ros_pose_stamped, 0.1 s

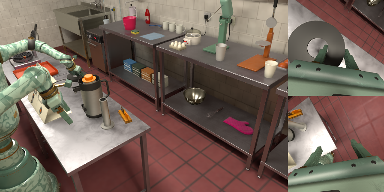R 514 -406 365, 32 6 -94, 15 -99 -1, 88. L 527 435 147, 35 38 -86, 74 -67 1, 49. Base. Camera 679 -1271 925, 16 84 -52, 97 -23 -6
right_pose: {position: {x: 0.5142, y: -0.4057, z: 0.3647}, orientation: {x: -0.983, y: -0.071, z: -0.166, w: 0.017}}
right_gripper: {position: 0.0881}
left_pose: {position: {x: 0.5270, y: 0.4346, z: 0.1472}, orientation: {x: -0.880, y: -0.392, z: -0.246, w: 0.106}}
left_gripper: {position: 0.0488}
base: {forward: 0.0000, left: 0.0000, turn_left: 0.000}

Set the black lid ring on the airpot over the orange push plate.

right_pose: {position: {x: 0.5142, y: -0.4058, z: 0.3647}, orientation: {x: -0.983, y: -0.071, z: -0.166, w: 0.017}}
left_pose: {position: {x: 0.5200, y: 0.4033, z: 0.1877}, orientation: {x: -0.880, y: -0.392, z: -0.245, w: 0.107}}
left_gripper: {position: 0.0370}
base: {forward: 0.0000, left: -0.0001, turn_left: 0.000}
